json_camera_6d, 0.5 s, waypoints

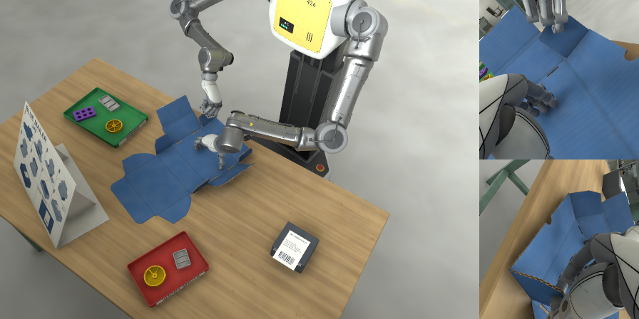R -144 -184 1597, -51 64 57, 57 75 -34, 0, tips 19 44 121, 21 59 123, 7 47 69, -11 45 62. L -107 -12 1538, -10 62 78, 65 63 -42, 104, tips 9 11 131, 24 -116 132, 6 -118 131, -11 -119 128. Base. Camera 2052, 4 -59 -81
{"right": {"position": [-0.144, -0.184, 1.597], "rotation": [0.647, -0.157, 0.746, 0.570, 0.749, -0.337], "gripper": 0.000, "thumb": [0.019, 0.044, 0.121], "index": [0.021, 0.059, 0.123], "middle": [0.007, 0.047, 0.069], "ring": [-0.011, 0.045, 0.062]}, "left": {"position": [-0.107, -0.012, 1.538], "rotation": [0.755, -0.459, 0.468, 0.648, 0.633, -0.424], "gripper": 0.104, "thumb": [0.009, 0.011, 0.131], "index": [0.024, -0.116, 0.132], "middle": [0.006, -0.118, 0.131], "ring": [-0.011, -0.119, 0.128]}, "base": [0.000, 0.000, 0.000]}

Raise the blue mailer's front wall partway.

{"right": {"position": [-0.165, -0.168, 1.584], "rotation": [0.748, -0.438, 0.499, 0.613, 0.744, -0.266], "gripper": 0.001, "thumb": [0.019, 0.059, 0.115], "index": [0.022, 0.043, 0.113], "middle": [0.007, 0.048, 0.067], "ring": [-0.011, 0.047, 0.061]}, "left": {"position": [-0.105, -0.004, 1.549], "rotation": [0.756, -0.465, 0.461, 0.648, 0.628, -0.430], "gripper": 0.097, "thumb": [0.008, 0.011, 0.130], "index": [0.024, -0.114, 0.133], "middle": [0.006, -0.116, 0.133], "ring": [-0.011, -0.119, 0.127]}, "base": [0.000, 0.000, 0.000]}
